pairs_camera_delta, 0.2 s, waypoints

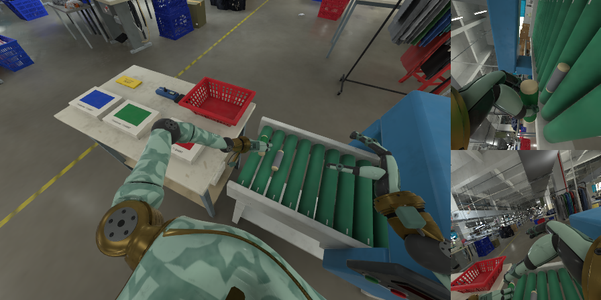R 276 1 353, -61 -46 65, 68 -73 12, 81, tips 13 -10 103, 18 89 104, 3 90 105. L 164 -12 660, 41 -4 91, -91 0 41, 24, tips 13 -19 104, 18 -55 105, 3 -56 105. Camera 1435, 0 -55 -84

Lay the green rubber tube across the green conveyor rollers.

R: position x=+0 y=+0 z=+0 rotation rx=+0.1 ry=+0.0 rz=-0.1 | L: position x=+14 y=+11 z=+26 rotation rx=+5.0 ry=-2.4 rz=+7.5 grip=-15 thumb thumb_x=+2 thumb_y=-21 thumb_z=-6 index index_x=-1 index_y=+12 index_z=-4 middle middle_x=+0 middle_y=+9 middle_z=-3
